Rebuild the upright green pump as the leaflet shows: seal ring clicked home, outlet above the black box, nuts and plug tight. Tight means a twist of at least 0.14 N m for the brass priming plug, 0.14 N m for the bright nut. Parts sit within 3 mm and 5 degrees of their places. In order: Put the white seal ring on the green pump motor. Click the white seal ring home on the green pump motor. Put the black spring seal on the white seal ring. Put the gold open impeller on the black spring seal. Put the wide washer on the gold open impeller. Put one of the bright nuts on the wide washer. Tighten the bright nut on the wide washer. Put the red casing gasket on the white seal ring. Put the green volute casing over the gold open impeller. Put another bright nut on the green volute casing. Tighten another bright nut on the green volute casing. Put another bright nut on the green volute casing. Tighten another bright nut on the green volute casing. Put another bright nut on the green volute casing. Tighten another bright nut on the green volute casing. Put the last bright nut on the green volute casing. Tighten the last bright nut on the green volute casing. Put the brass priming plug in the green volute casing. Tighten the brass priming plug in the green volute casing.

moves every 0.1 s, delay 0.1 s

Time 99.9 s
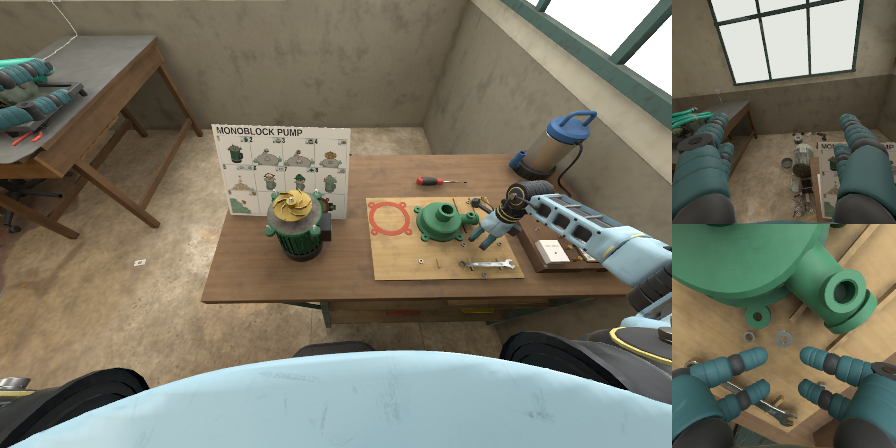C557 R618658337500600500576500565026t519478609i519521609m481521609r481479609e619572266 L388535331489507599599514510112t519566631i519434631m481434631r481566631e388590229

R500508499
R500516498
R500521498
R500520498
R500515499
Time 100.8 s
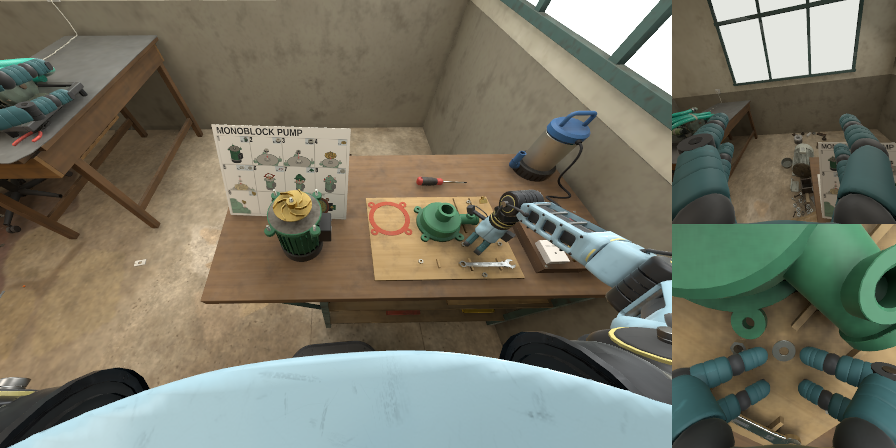C557 R618667336500600500576500565026t519478609i519521609m481521609r481479609e616577268 L388535331489507599599514510112t519566631i519434631m481434631r481566631e388590229

Rt500505500i500495500m500495500r500505500
hold
Rt500505500i500495500m500495500r500505500
Rt500505500i500495500m500495500r500505500
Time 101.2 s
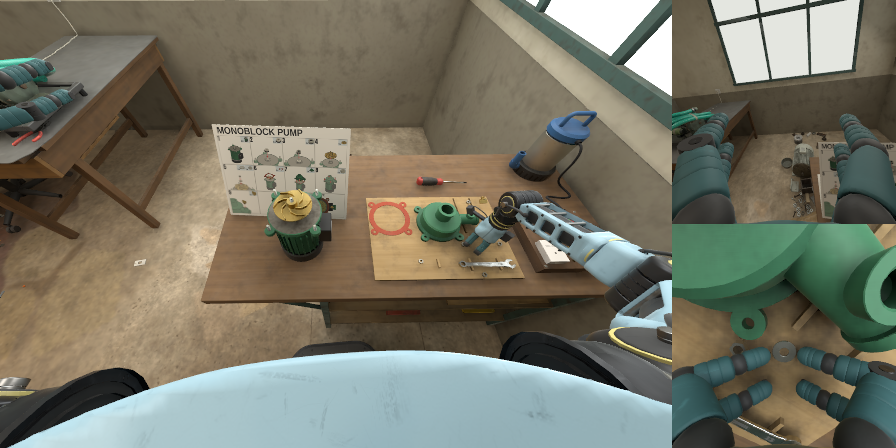C557 R619667336500600500576500565020t519482609i519518609m481518609r481482609e616577268 L388535331489507599599514510112t519566631i519434631m481434631r481566631e388590229

Rt500505500i500495500m500495500r500505500
Rt500505500i500495500m500495500
Rt500505501i500496501m500496501r500504501
Rt500499500i500501500m500496500r500504500
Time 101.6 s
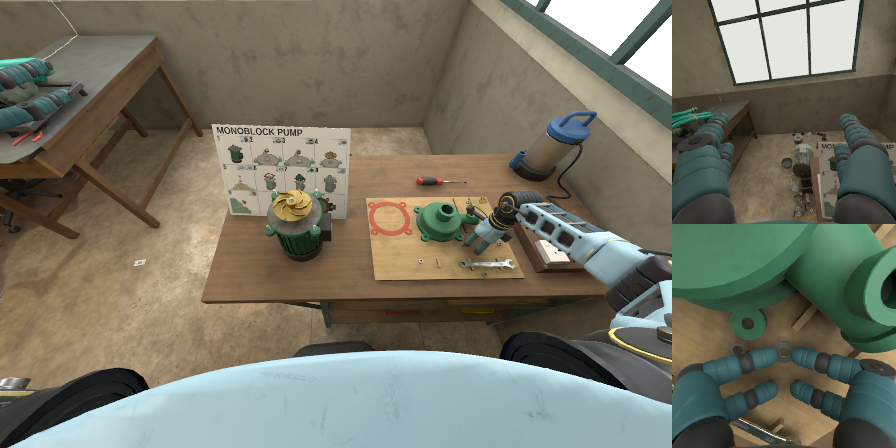C557 R619667336500600500576500565010t519487609i519514609m481512609r481488609e616577268 L388535331489507599599514510112t519566631i519434631m481434631r481566631e388590229

Ri500500499m500495500r500505500
Rt500499499i500500499m500495500r500505500
Rm500495500r500505500
Rt500501500i500499500m500500499r500500499
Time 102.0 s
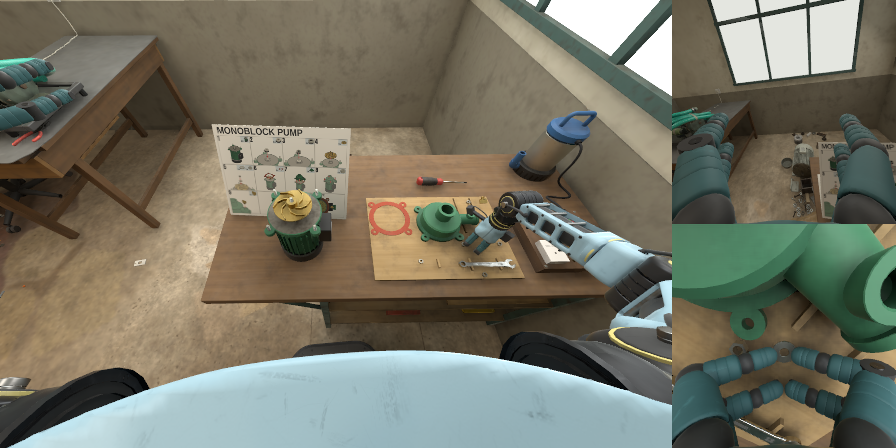C557 R618667336500600500576500565011t519487609i519514609m481507609r481493609e616577268 L388535332489507599599514510112t519566631i519434631m481434631r481566631e388590229

Rt500503499i500496498m500498498r500502498
Ri500495498
Rm500497498r500503498
R500500499
hold
hold
R500499499
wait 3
R499498499
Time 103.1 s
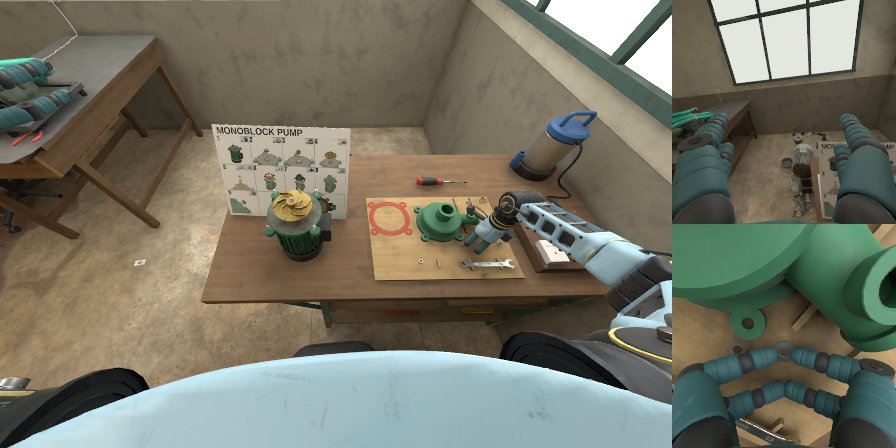C557 R618667336500600500576500565010t519487609i519514609m481506608r481493608e616577268 L388535331489507599599514510112t519566631i519434631m481434631r481566631e388590229

R499494499
R500491499
R500487499
R500485499
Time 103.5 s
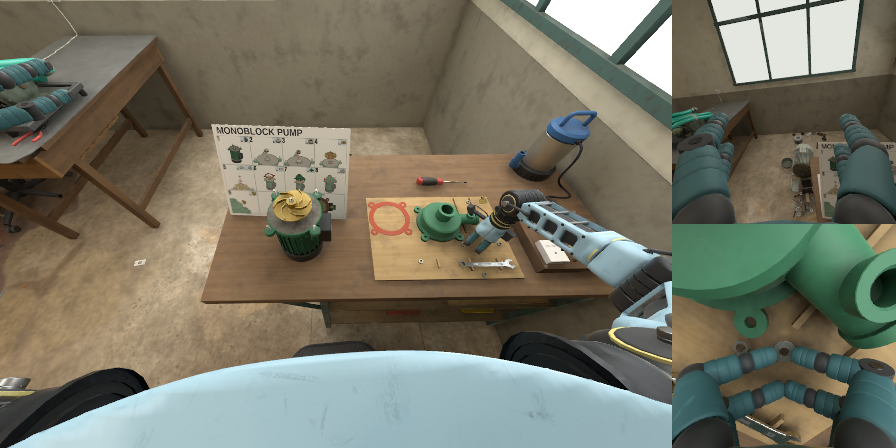C557 R618665336500600500576500565010t519487609i519514609m481506608r481493608e617575267 L388535331489507599599514510112t519566631i519434631m481434631r481566631e388590229

R500484499
R500485499
R500489499
hold
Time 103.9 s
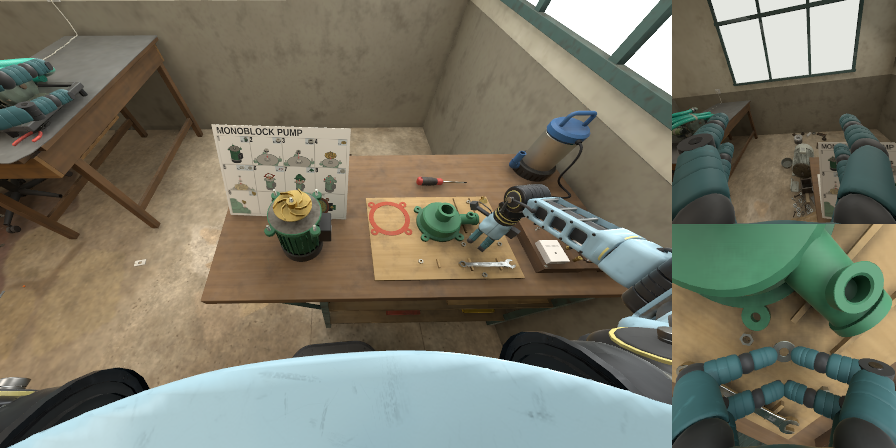C557 R618660336500600500576500565010t519487609i519514609m481506608r481493608e618574266 L388535331489507599599514510112t519566631i519434631m481434631r481566631e388590229

hold
hold
hold
R498481501500499500500
R494462503501499501500
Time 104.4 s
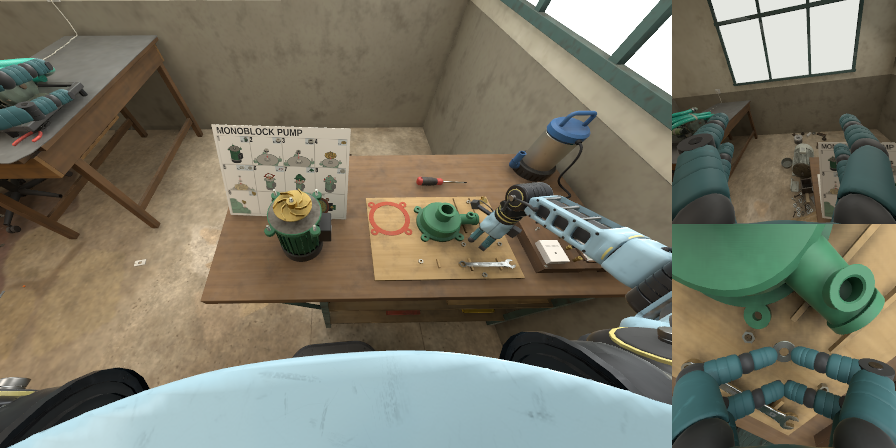C557 R618659336500600500576500565010t519487609i519514609m481506608r481493608e619573266 L388535331489507599599514510112t519566631i519434631m481434631r481566631e388590229

R483448510501498502500
R471445517501498502500t500503498
R459448525501497502500t500502499i500498499m500497498r500503498
R451454530501497502500t500503501i500497502m500498501r500502501
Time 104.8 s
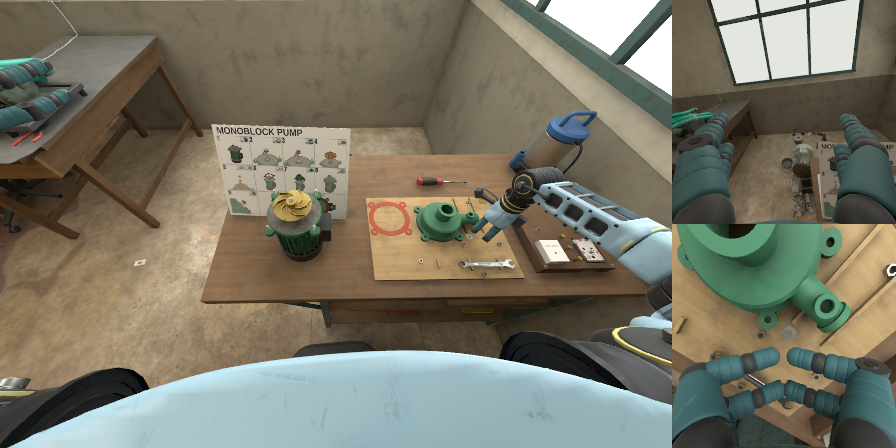C557 R613644340498600502575500566003t519490607i519510607m481506608r481493608e620568267 L388535331489507599599514510112t519566631i519434631m481434631r481566631e388590229

R446459533501497502500t500503502i500497502
R443462535501498502500t500503502i500497502
R442464536502498502500m500499499r500501499
R445467534502498502500t500501498i500498498m500496497r500504497
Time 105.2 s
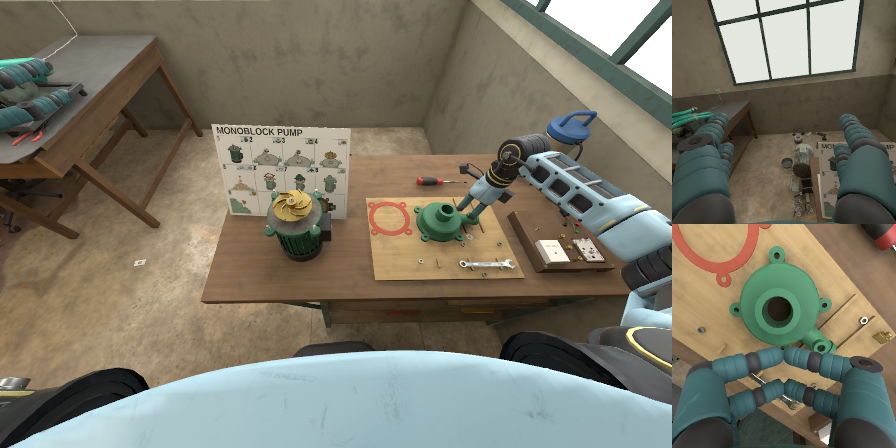C557 R598633349497600502573501568000t519493609i519507609m481506610r481493610e616570273 L388535331489507599599514510112t519566631i519434631m481434631r481566631e388590229

R462477523t500503498i500496497m500494496r500506496
R479487512t500501499i500497498m500495498r500505498
Ri500498499m500496498r500504498
Rt500501499
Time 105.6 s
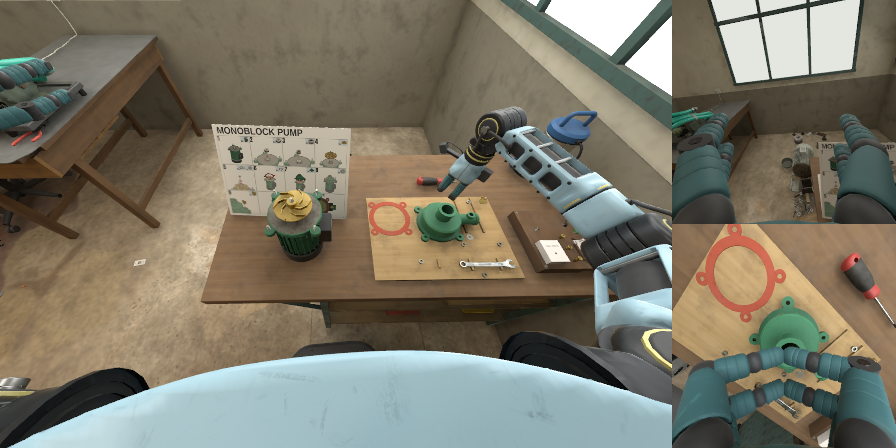C557 R585625358495600504572501570000t519493609i519506609m481506610r481494610e610571282 L388535331489507599599514510112t519566631i519434631m481434631r481566631e388590228

Rm500497497r500503497
hold
R501500498
R513507491500501500500t500498500i500502500m500501499r500499499
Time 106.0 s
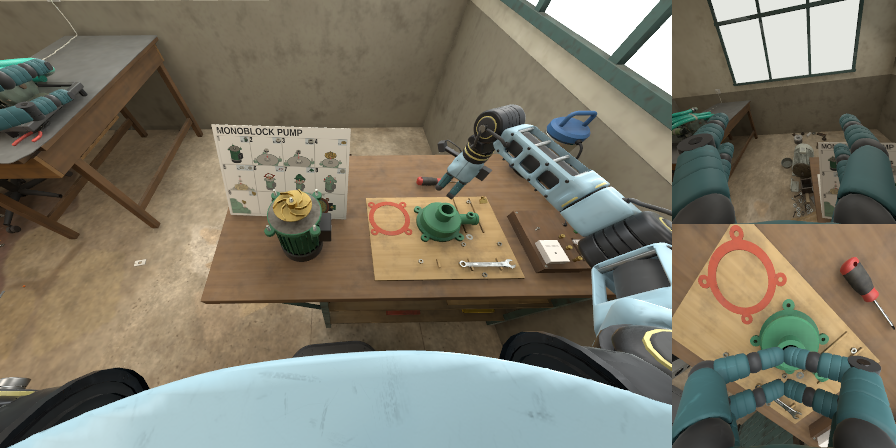C557 R584624358495600504572501570000t519493609i519506609m481506610r481494609e609571283 L388535331489507599599514510112t519566631i519434631m481434631r481566631e388590229

R527515483499502499500t500491501i500509501m500510500r500490500
R540525475499504498500t500486501i500514501m500516500r500484500
R547533471498505498500t500488500i500513500m500515500
R549540469498505498500
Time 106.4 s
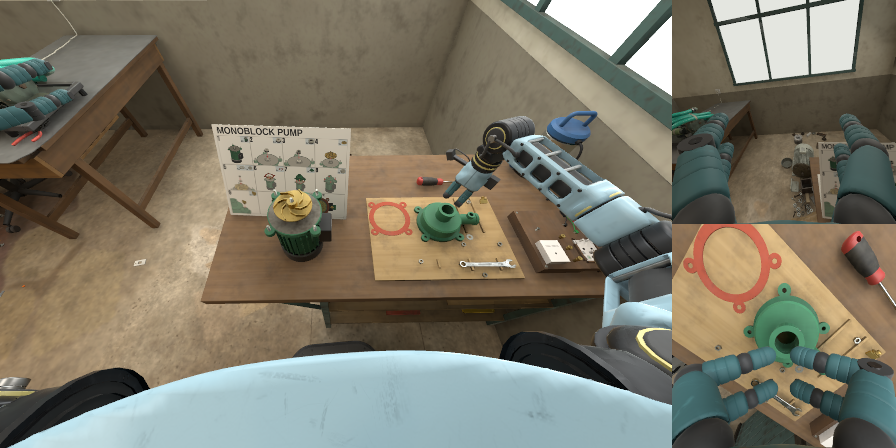C557 R594631352496600503574501567020t519481609i519518610m481519610r481481610e614571276 L388535331489507599599514510112t519566631i519434631m481434631r481566631e388590229

R548545470498505498500m500504500
R544547473499505498500
R540546475499504498500
R533542478499504498500m500499500r500501500
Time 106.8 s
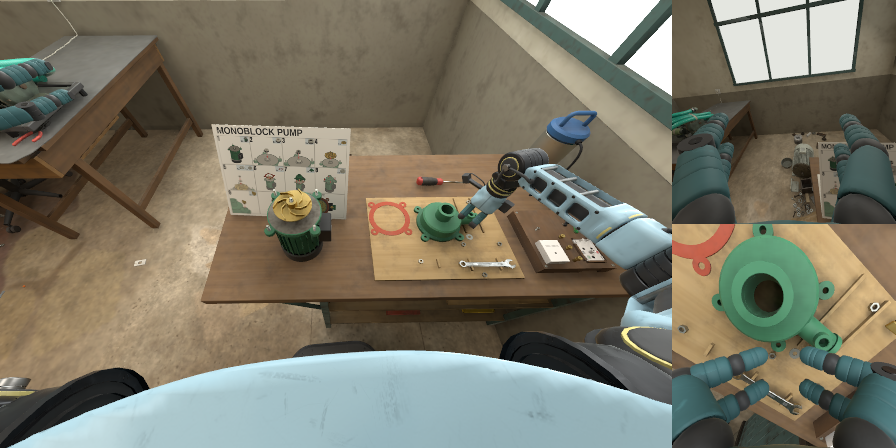C557 R607644345498600501577501563026t519479609i519521609m481522609r481478609e617571271 L388535331489507599599514510112t519566631i519434631m481434631r481566631e388590229

R528537482499503498500
R521529486499503499500
R516522490500502499500
R510514493
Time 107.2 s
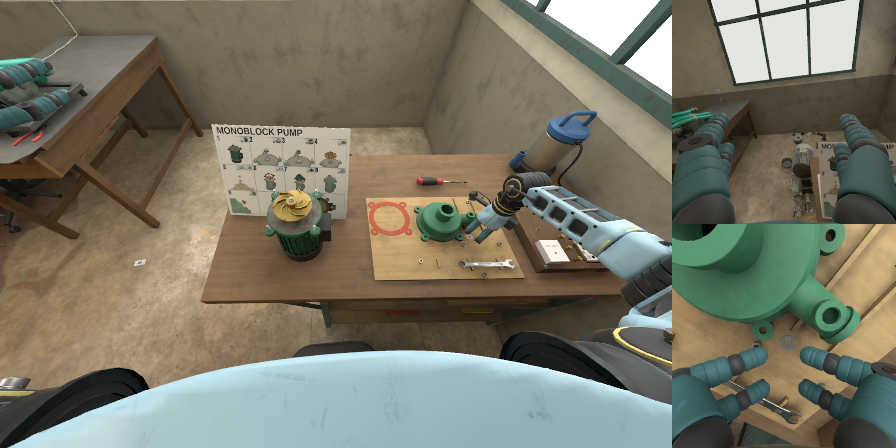C557 R615655339499600500580501561026t519479609i519521609m481522609r481478609e618573268 L388535331489507599599514510112t519566631i519434631m481434631r481566631e388590229

hold
hold
hold
hold
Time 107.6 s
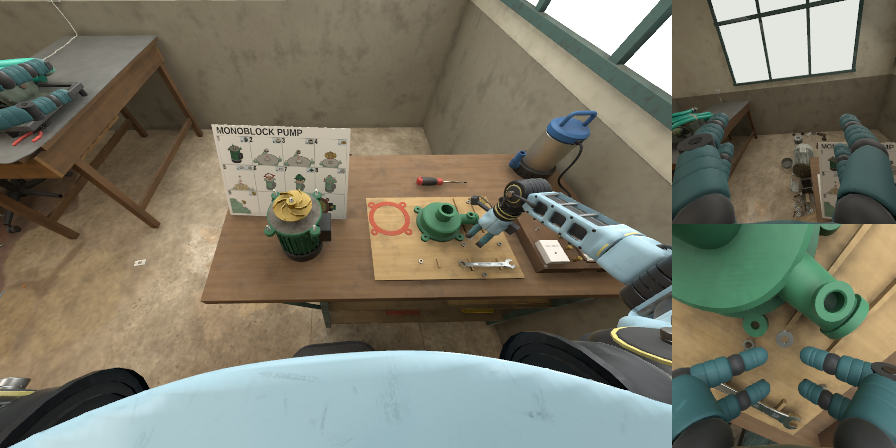C557 R617658338500600500580500560026t519479609i519521609m481522609r481479609e618573267 L388535331489507599599514510112t519566631i519434631m481434631r481566631e388590229

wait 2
R500508498
R501517498
R501521498
R501520499
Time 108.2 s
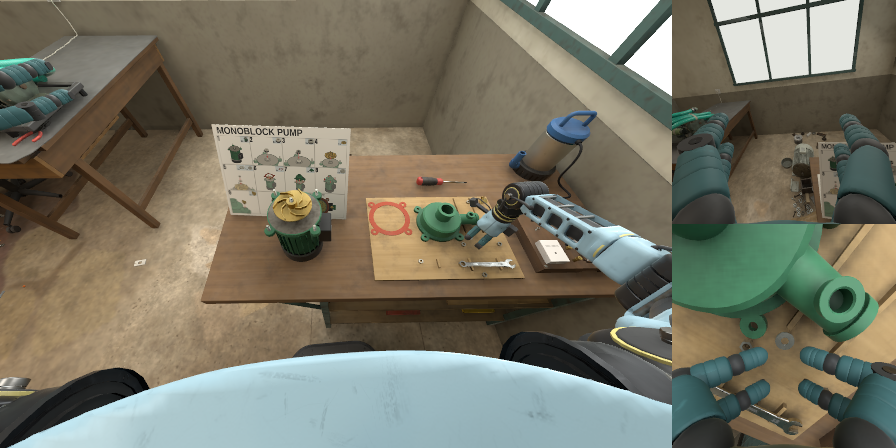C557 R618661338500600500580500560026t519479609i519521609m481522609r481479609e617574268 L388535331489507599599514510112t519566631i519434631m481434631r481566631e388590229

R500515499
R500511499
R500507499
hold
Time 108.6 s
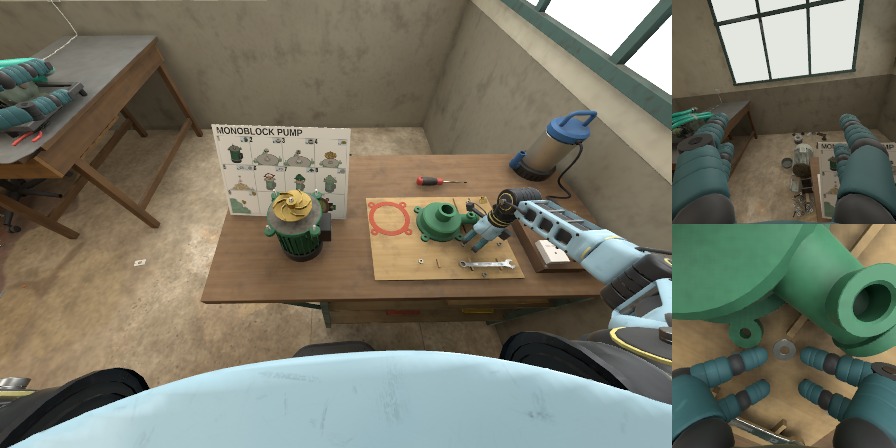C557 R618667338500600500580500560026t519479609i519521609m481521609r481479609e615577269 L388535331489507599599514510112t519566631i519434631m481434631r481566631e388590229

hold
Rt500505500i500495500m500495500r500505500
hold
Rt500505500i500495500m500495500r500505500
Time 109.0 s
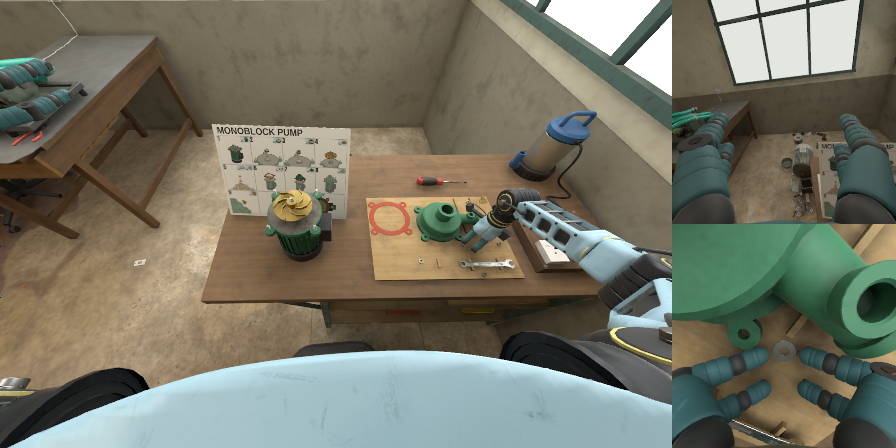C557 R618667338500600500580500560020t519482609i519518609m481518609r481482609e615578269 L388535331489507599599514510112t519566631i519434631m481434631r481566631e388590229

Rt500505500i500495500m500495500r500505500
Rt500505500i500495500m500495500r500505500
Rt500505500i500495500
Rt500505500i500496500m500496500r500504500
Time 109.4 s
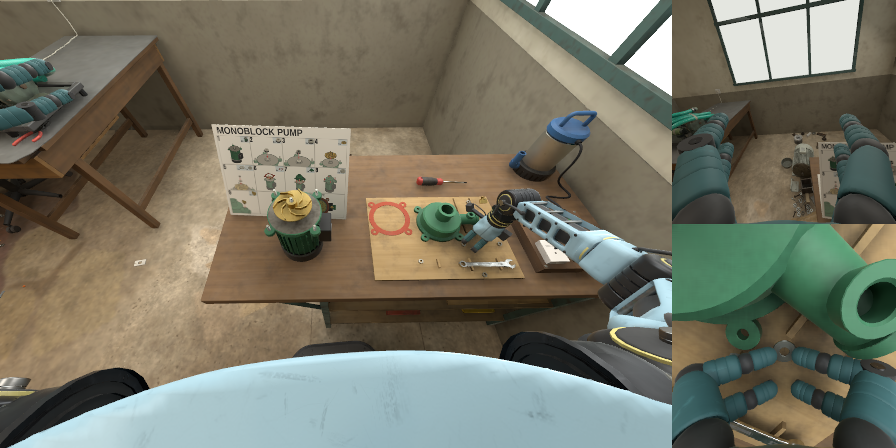C557 R618667338500600500580500560010t519487609i519514609m481513609r481487608e615578269 L388535331489507599599514510112t519566631i519434631m481434631r481566631e388590229

Rt500499500i500500501m500496500r500504500
Rm500495501r500504501
Rm500496501r500504501
R499501499499500500500m500495500r500505500
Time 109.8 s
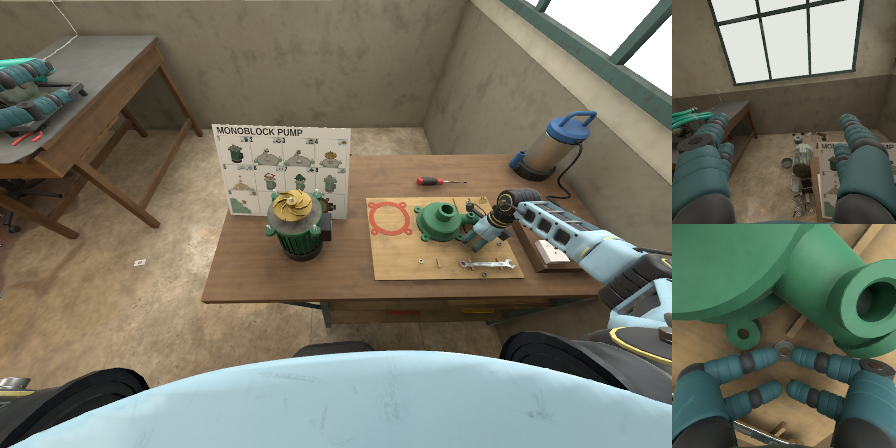C557 R618667338500600501580500560010t519487609i519514609m481509609r481491609e615578269 L388535332489507599599514510112t519566631i519434631m481434631r481566631e388590229

Rt500501500i500499500m500500499r500500499
Rt500503499i500496498m500498498r500502498
Rt500503498i500495497m500497497r500503497
Ri500495498
R500500499
hold
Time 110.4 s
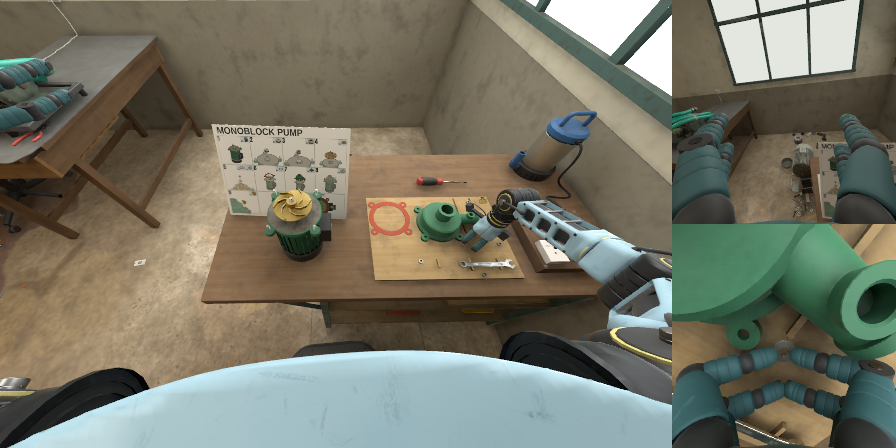C557 R618667338500600500580500560010t519487609i519513609m481506608r481494608e615578269 L388535331489507599599514510112t519566631i519434631m481434631r481566631e388590229

hold
R499499499
hold
hold
R500499499
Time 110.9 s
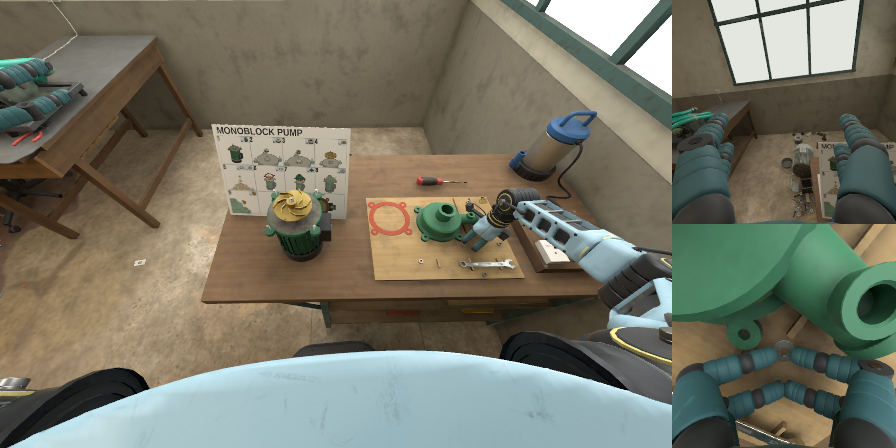C557 R618667338500600500580500560010t519487609i519513609m481506608r481494608e615578269 L388535331489507599599514510112t519566631i519434631m481434631r481566631e388590229

R500498499
R500495499
R500491499
R500487499
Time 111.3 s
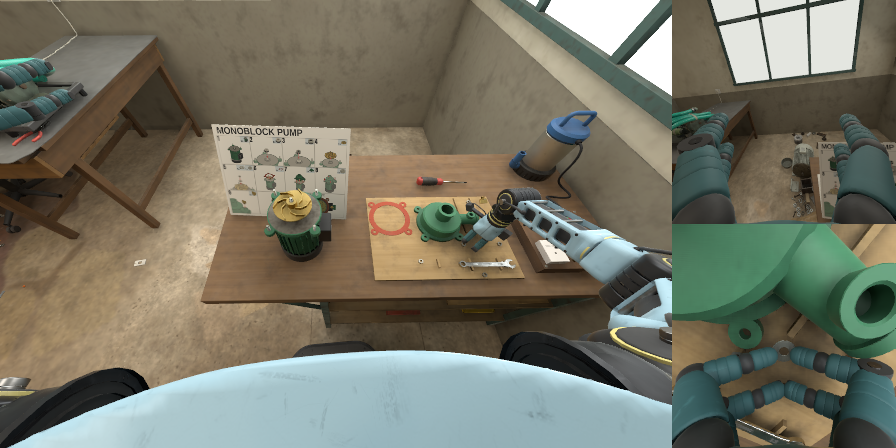C557 R618666338500600500580500560009t519487609i519513609m481506608r481494608e615577269 L388535331489507599599514510112t519566631i519434631m481434631r481566631e388590229

R500485499
R500484499
R500485499
R500489499
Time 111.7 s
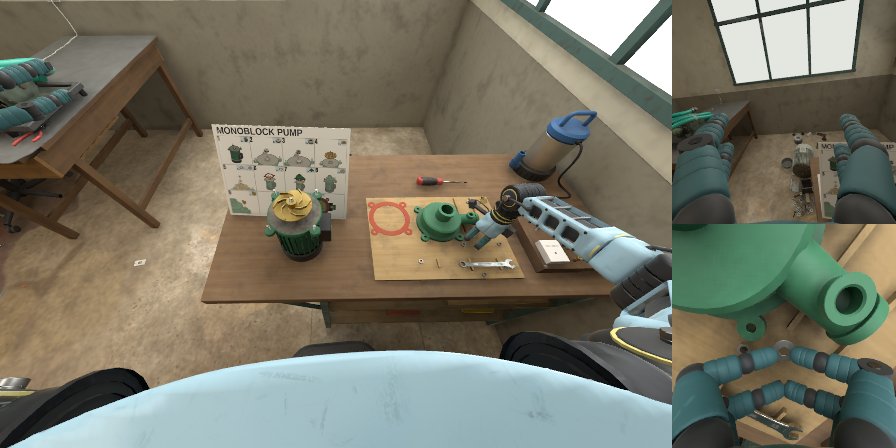C557 R617662338500600500580500560009t519487609i519513610m481506608r481494608e617575268 L388535331489507599599514510112t519566631i519434631m481434631r481566631e388590229

hold
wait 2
R500499499
hold
R500496499
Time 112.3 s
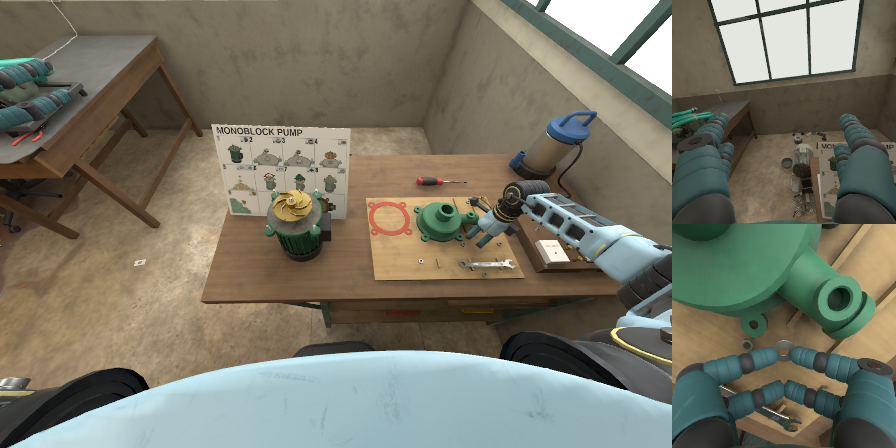C557 R618659338500600500580500560009t519487609i519513610m481506608r481494608e617574268 L388535331489507599599514510112t519566631i519434631m481434631r481566631e388590229

R498481501500496500500
R494463503500492499500t500503499i500495496
R484450510501487499500
R471445517500484499500
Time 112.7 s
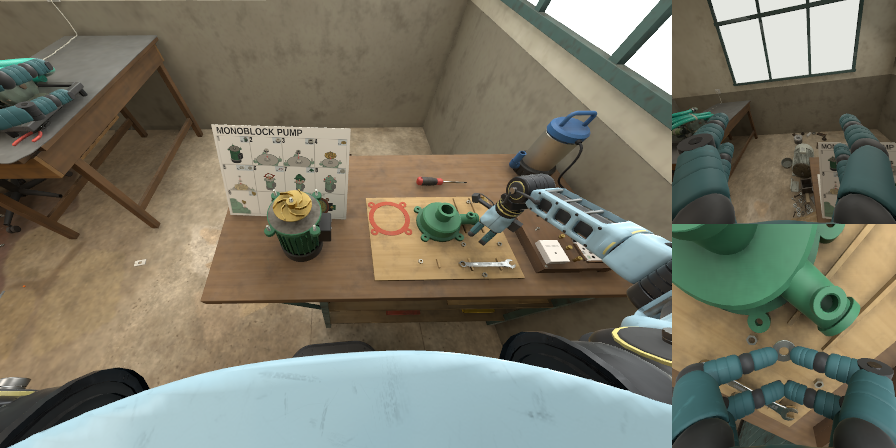C557 R616651339501600500576499565009t519487609i519513609m481506608r481494608e619570267 L388535331489507599599514510112t519566631i519434631m481434631r481566631e388590229

R460449525500483500500
R452454531500483500500
R447459534500484500500
R444462536500484499500
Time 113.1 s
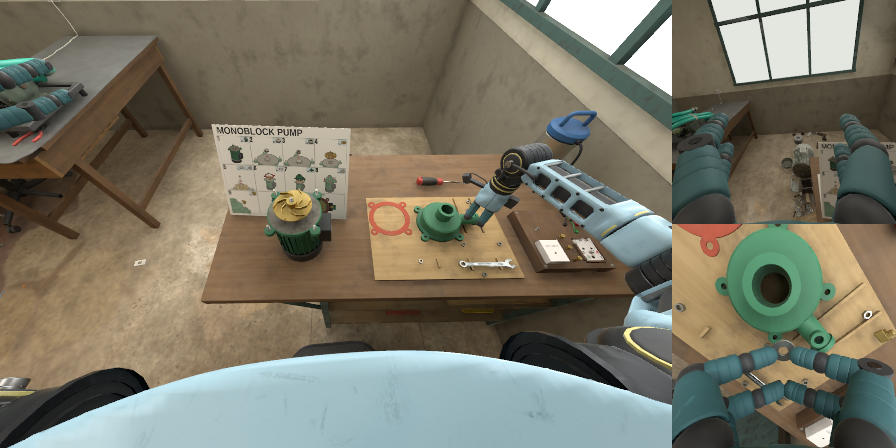C557 R603636348501600500563499578009t519487609i519513609m481506608r481494608e616570273 L388535331489507599599514510112t519566631i519434631m481434631r481566631e388590229

R443464536500484499500
R443464536500484499500
R442465535500484499500
R441465533501484499500
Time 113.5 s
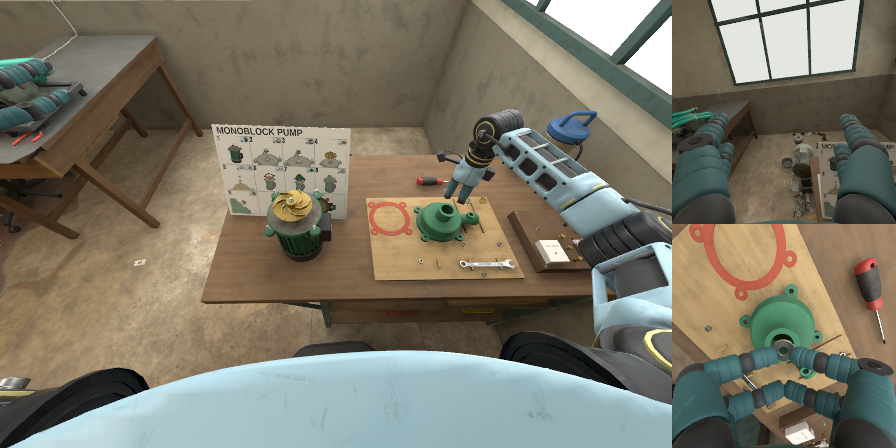C557 R585625360502600500548499588009t519487609i519513609m481506608r481494608e606571286 L388535331489507599599514510112t519566631i519434631m481434631r481566631e388590229

R438466528501484499500
R436467522501483499500
R433469512500483499500
R431472503500483499500
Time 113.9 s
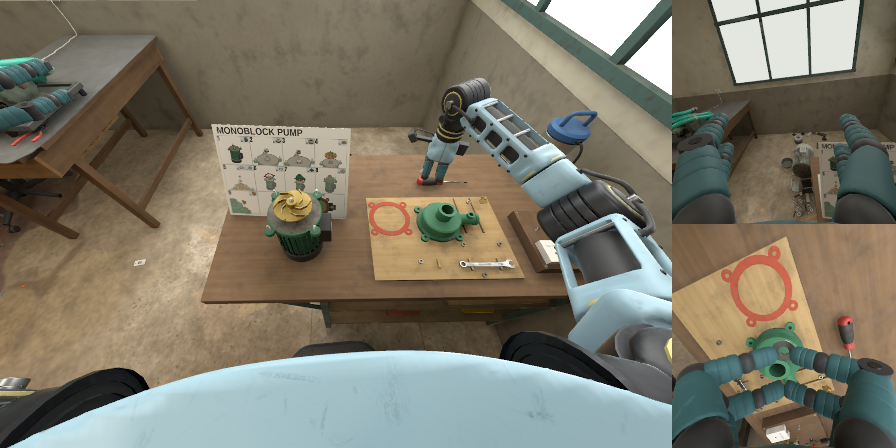C557 R568616367503600501534498594009t519487609i519513609m481506608r481494608e597569295 L388535331489507599599514510112t519566631i519434631m481434631r481566631e388590228

R430475493500483500500
R430478485501483500500
R430480479500484500500
R431482475500484500500
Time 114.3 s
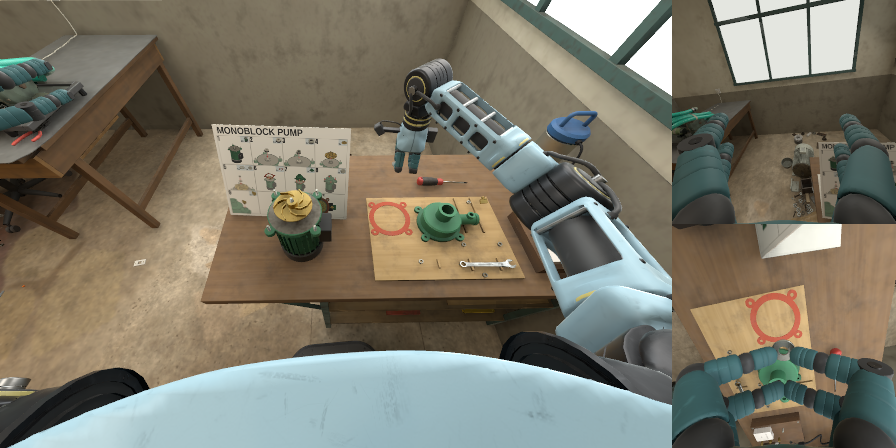C557 R543607365503600502513498599009t519487609i519513609m481506608r481494608e585566303 L388535331489507599599514510112t519566631i519434631m481434631r481566631e388590228

R431483473500484500500e471488513
R431484472500484499500e469483513
R431487471500484499500e465485512
R431490471499484500500e461484511
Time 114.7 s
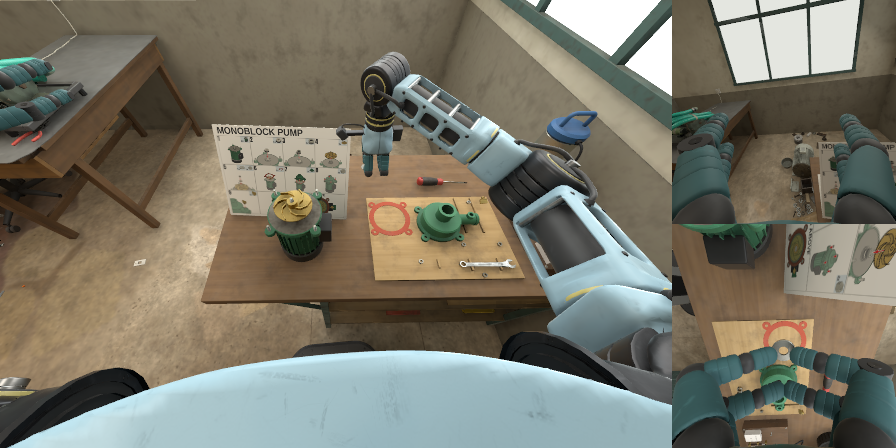C557 R523603358504600503498498600009t519487609i519513609m481506608r481494608e578563306 L388535331489507599599514510112t519566631i519434631m481434631r481566631e388590228

R432493470499484500500e458486509
R432496470499485500500
R434499470499485500500
R438502472500486500500
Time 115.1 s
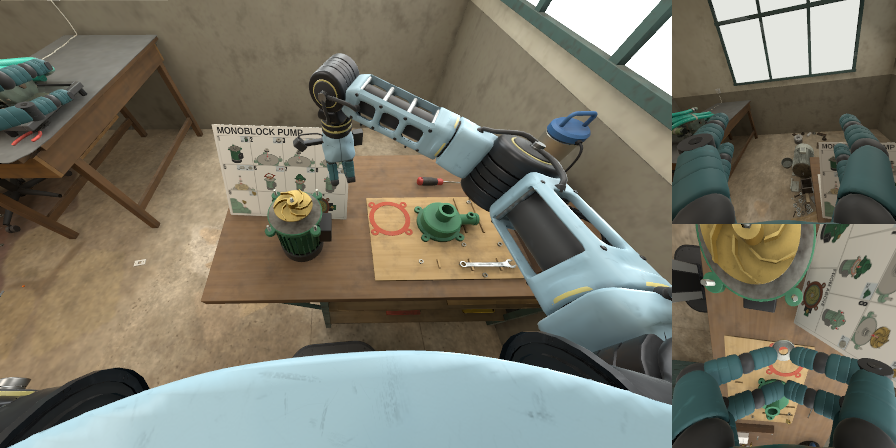C557 R499601349505600502479499598009t519487609i519513609m481506608r481494608e562558309 L388535331489507599599514510112t519566631i519434631m481434631r481566631e389590229

R446503474500487500500
R454504477500489500500
R465503482500492500500
R475502487500494500500
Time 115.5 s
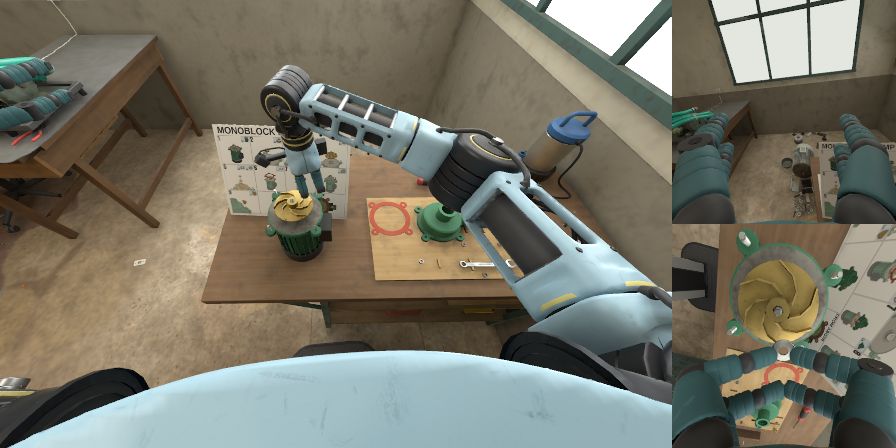C557 R484602342506600502468499595009t519487609i519513609m481506608r481494608e552558309 L388535331489507599599514510112t519566631i519434631m481434631r481566631e389590229

R485501492
hold
R498500497500499501500
hold
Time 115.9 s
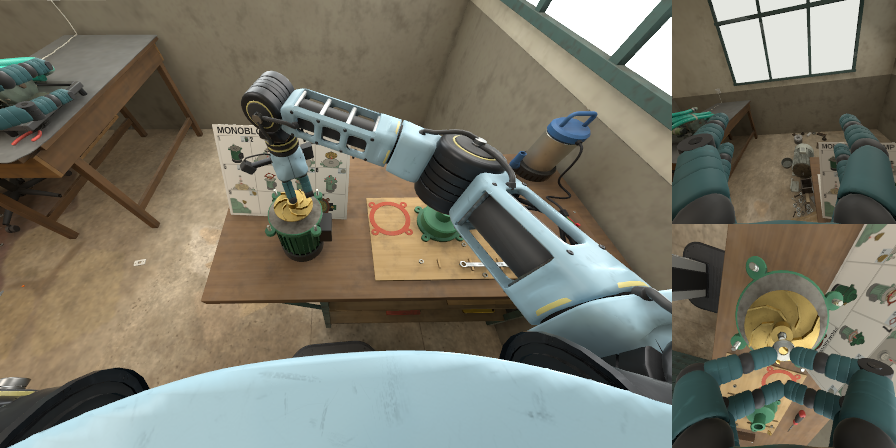C557 R479603340506600503464500593009t519487609i519513609m481506608r481494608e546557308 L388535331489507599599514510112t519566631i519434631m481434631r481566631e389590229

Ri500496498
R501499499
hold
hold
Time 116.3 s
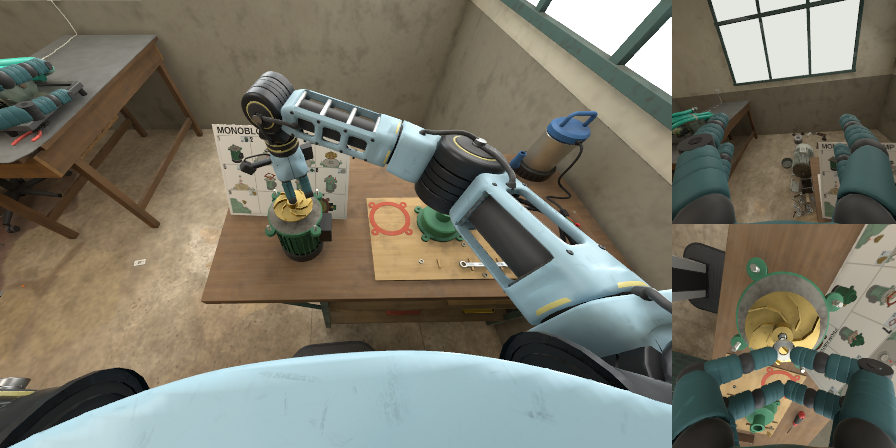C557 R479603340505600503464499593009t519487609i519513609m481506608r481494608e546557308 L388535331489507599599514510112t519566631i519434631m481434631r481566631e389590229

hold
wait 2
R502504498499500502500
R503509498497500504500
R504511498497500505500
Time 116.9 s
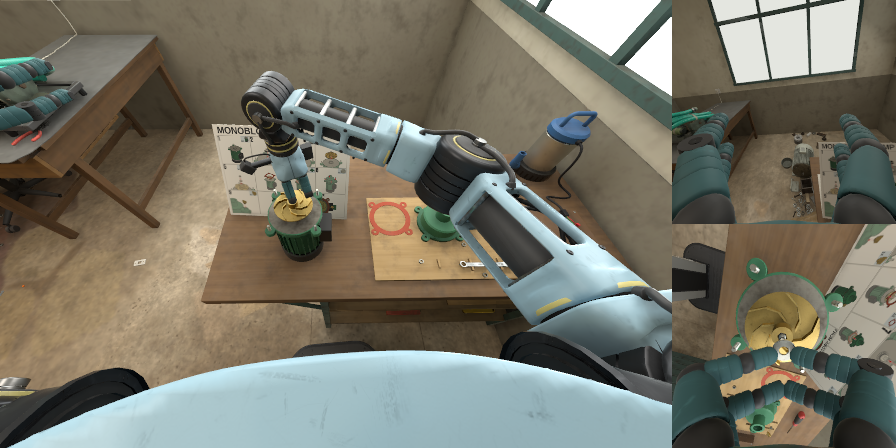C557 R479603340505600502464499593009t519487609i519513609m481506608r481494608e546557308 L388535331489507599599514510112t519566631i519434631m481434631r481566631e389590229

R503511499
R502509499
R502508499499500501500
R501506498
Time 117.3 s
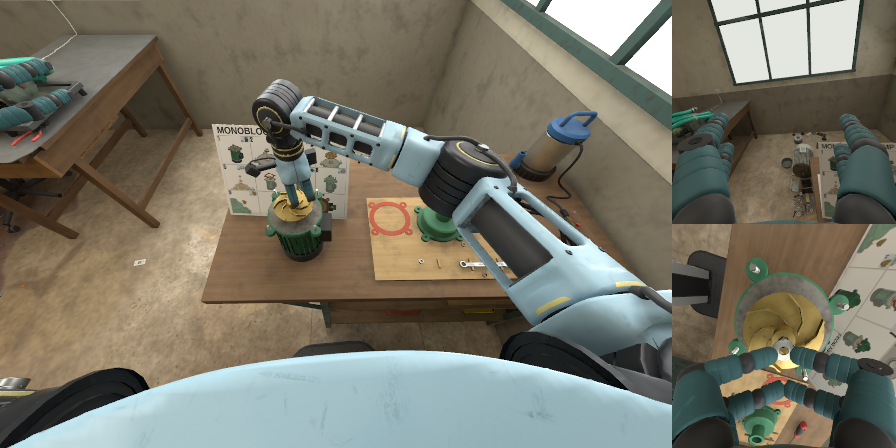C557 R479607340500600500464500593009t519487609i519513609m481506608r481494608e548560308 L388535331489507599599514510112t519566631i519434631m481434631r481566631e388590229

R501505499
R501505499
R501505499
R501505499
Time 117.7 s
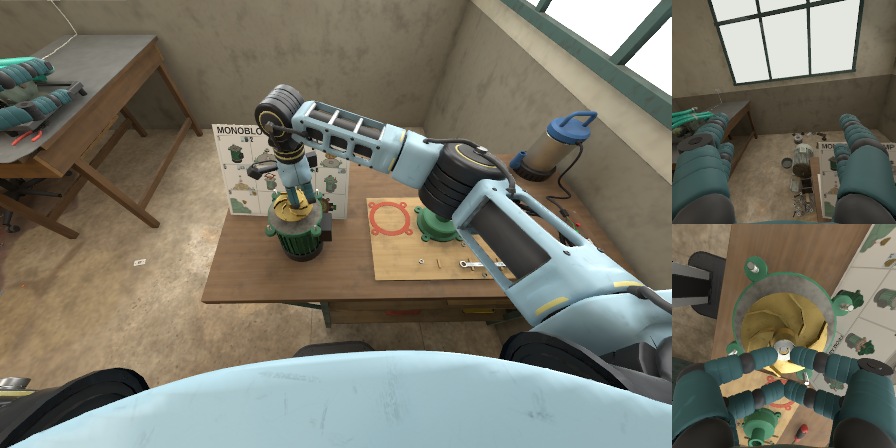C557 R479608340500600499464501593009t519487609i519513609m481506608r481494608e548561308 L388535331489507599599514510112t519566631i519434631m481434631r481566631e389590229

R501504498
R501504499
R502504499
R502503499
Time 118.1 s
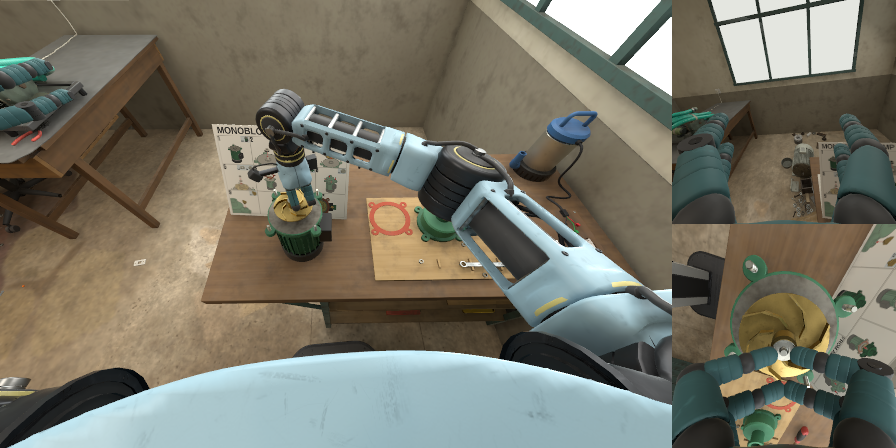C557 R479610339500600499464501593009t519487609i519513609m481506608r481494608e548562307 L388535331489507599599514510112t519566631i519434631m481434631r481566631e389590229

hold
hold
hold
hold
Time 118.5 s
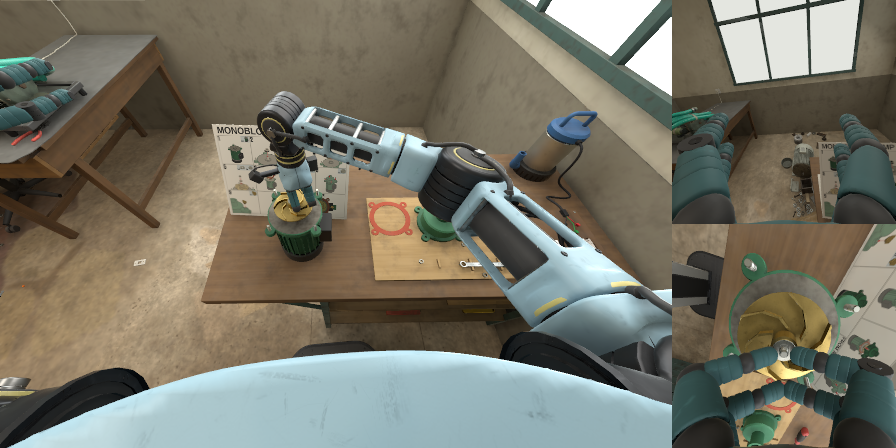C557 R479611340500600499464501593009t519487609i519513609m481506608r481494608e549562307 L388535331489507599599514510112t519566631i519434631m481434631r481566631e389590229

R502500499
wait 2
R502500498t500502499i500498499m500499500r500501500
Rt500499500i500499500m500501500r500501500
Rt500498500i500502500m500502500r500498500
R502500499t500495500i500505500m500504500r500496500
Rt500491500i500510500m500512500r500487500
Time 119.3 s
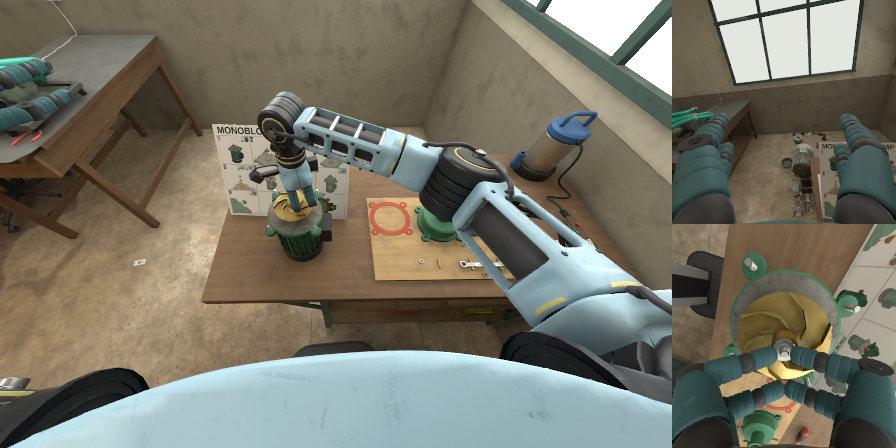C557 R479611339500600499464501593011t519486609i519514609m481508608r481493608e549562307 L388535331489507599599514510112t519566631i519434631m481434631r481566631e389590229

Rt500494500i500511500m500512501
Ri500510500r500490501
Ri500501500
Rm500502500
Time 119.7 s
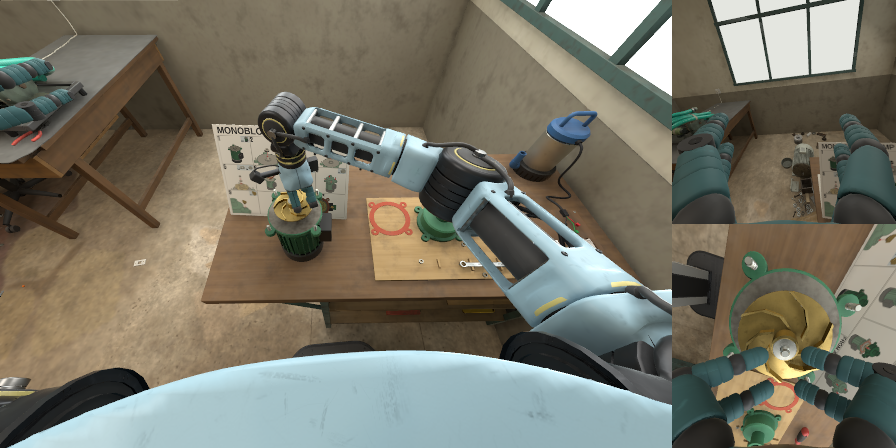C557 R479611339500600499464501593028t519479609i519524609m481519609r481481609e549562307 L388535331489507599599514510112t519566631i519434631m481434631r481566631e389590229

Ri500496500
Rm500501500
hold
hold
